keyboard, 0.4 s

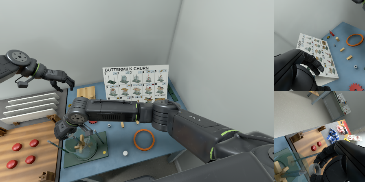R -293 562 201, -13 97 21, -87 -1 -50, 19, tips 11 24 104, 20 55 106, 6 56 105, -8 36 47, -18 35 43. L -333 477 385, 5 100 -3, -95 3 -32, 31, tips 12 -17 105, 20 -61 105, 6 -61 105, -8 -34 55, -18 -33 50. Base. Camera 810, 0 79 62, 100 0 0

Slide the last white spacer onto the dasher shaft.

R> d2 f14 k2 j1 x15
